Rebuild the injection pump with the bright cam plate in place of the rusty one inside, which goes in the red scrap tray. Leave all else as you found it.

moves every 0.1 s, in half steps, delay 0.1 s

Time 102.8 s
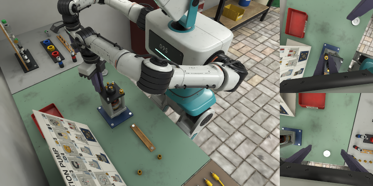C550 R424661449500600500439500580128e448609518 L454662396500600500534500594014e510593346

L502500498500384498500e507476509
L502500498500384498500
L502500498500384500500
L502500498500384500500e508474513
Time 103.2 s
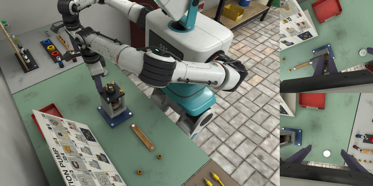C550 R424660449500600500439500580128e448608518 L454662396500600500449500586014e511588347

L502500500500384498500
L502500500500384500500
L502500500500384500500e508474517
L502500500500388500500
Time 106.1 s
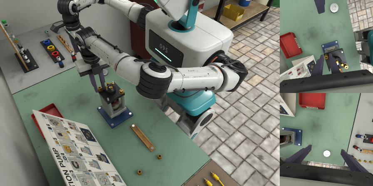C550 R424660449500600500439500580128e448608518 L454662395500600500592500538023e509596344

L500500500498616500500
L500500500500616500500e498512498
L500500500502616500500
L500500500500616500500e498510498
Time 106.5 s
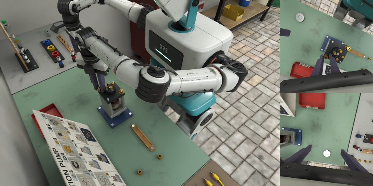C550 R424661449500600500439500580128e448609518 L454662395500600500589500454023e509599344

L500500500500616500500
L500500500500616500500
L500500500500616500500e501510496
L500500500500614500500
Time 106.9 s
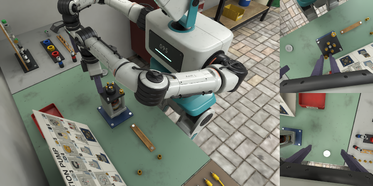C550 R424661449500600500439500580128e448609518 L454662395500600500522500402023e508602344

L500500500500578502500
L500502502500530500500
hold
L500500500500500500500
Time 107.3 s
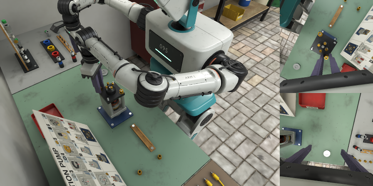C550 R424661449500600500439500580128e448608518 L454662396500600500477500403023e508604344

hold
L500500500500500500477
L500500500
hold
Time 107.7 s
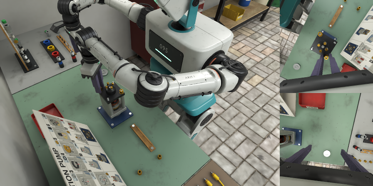C550 R424661449500600500439500580128e448609518 L454662396500600500476500403023e508604344

hold
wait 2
L500500500500496500500
L500500500500460500500
L500500500500416500500e504488499
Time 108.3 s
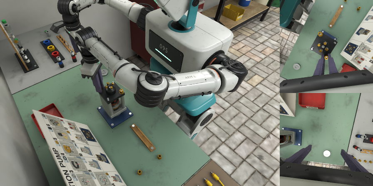C550 R424661449500600500439500580128e448608518 L454662396500600500477500403014e508604344

L500500498500390500500
L500500498500384500500
L500500498500384500500e504484501
L500500498500384500500
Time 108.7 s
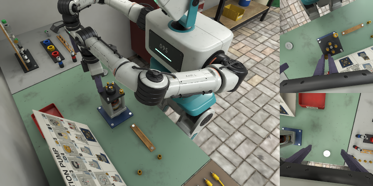C550 R424661449500600500439500580128e448608518 L454662396500600500549500413014e508602344

L500500498500384500500
L500500498500384500500e504484503
L500500498500384500500
L501500496500382500500
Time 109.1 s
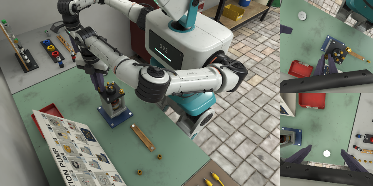C550 R424661449500600500439500580128e448609518 L454662396500600500598500481014e509598344

L501500496500382500500e506482501
L503500496500384500500
L503500496500384500500e506480503
L502500498500384500500
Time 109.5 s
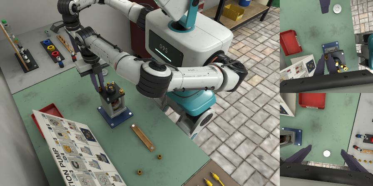C550 R424661449500600500439501580128e448609518 L454662396500600500578500563014e510595345

L502500498500384498500e505478509
L502500498500384498500
L502500498500384500500
L502500498500384500500e507476509
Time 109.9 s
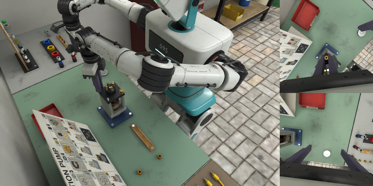C550 R424661449500600500439500580128e448609518 L454662396500600500501500600014e511591346

L502500498500384498500
L502500498500384498500
L502500500500384498500e508474515
L502500500500384500500
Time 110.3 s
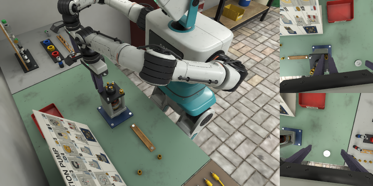C550 R424661449500600500439500580128e448608518 L454662396500600500424500566014e512586348

L502500500500384500500
L502500500500386498500e510476519
L502500500500422500500
L502500500500470500500
